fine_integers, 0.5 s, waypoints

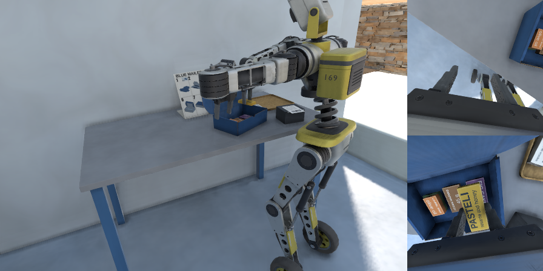R 438 -66 126, 0 0 -100, -1 -100 0, 39. L 303 277 183, 17 0 -99, 0 -100 0, 70. Base. Camera -431 1036 575, 69 -59 -42, -68 -73 -8
43845,-6610,12649,31412,-87,-42,3892,30276,27671,18327,31299,71,2708,7013,0,0,0

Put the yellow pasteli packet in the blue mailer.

43504,-6975,6149,31405,-89,-50,2581,30231,27672,18286,31298,75,2708,7013,0,2,3
